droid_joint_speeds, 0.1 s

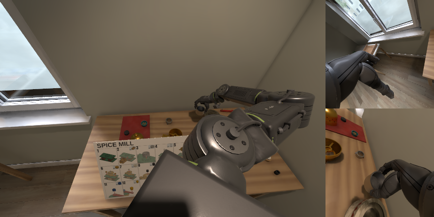R joints 101 125 -128 78 127 -35 -62, 179 -676 1003, 0 0 -100, 99 -16 0, 47, tips 13 10 105, 20 70 105, 5 69 105, -8 34 48, -18 34 44. L joints -11 133 33 119 105 -57 54, 463 225 1388, 0 0 -100, -100 0 0, 81, tips 13 10 103, 18 -89 104, 3 -90 105, -11 -90 102, -24 -88 86. Torso joints 912. Base. Head -59 46. Camera 93 -71 1584, 36 -60 -71, -85 -52 0

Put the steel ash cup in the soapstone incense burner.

[0.40, 0.05, -0.02, -0.82, 0.13, -0.59, -0.62, 0.60, 0.000, 0.000, 0.000, 0.000, 0.000, 0.000, 0.000, 0.000, 0.000, 0.000, 0.000, 0.000, 0.000, 0.000, 0.000, 0.00, 0.00, 0.00, 0.00, 0.00, 0.00, 0.00, 0.00, 0.000, 0.000, 0.000, 0.000, 0.000, 0.000, 0.000, 0.000, 0.000, 0.000, 0.000, 0.000, 0.000, 0.000, 0.000, 0.000, 0.000, 0.000, 0.00, 0.00, 0.00]
